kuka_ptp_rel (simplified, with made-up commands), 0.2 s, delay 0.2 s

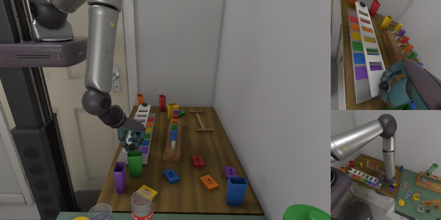R joints 39 72 -18 101 -95 -55 9, 348 -225 70, 0 0 -100, 71 71 0, 17, tips 16 31 124, 25 63 125, 5 63 125, -10 40 59, -21 39 54. Torso joints 946. Camera 438 -843 493, 4 91 -42, 100 -4 1

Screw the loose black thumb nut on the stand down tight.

PTP_REL {A1 -1.51, A2 0.05, A3 2.98, A4 6.18, A5 25.97, A6 -0.16, A7 -2.81}
GRIP(1.8)
SET_ring({ring_x 0.1, ring_y 0.6, ring_z -1.3})
SET_little({little_x -0.4, little_y 1.1, little_z -0.7})
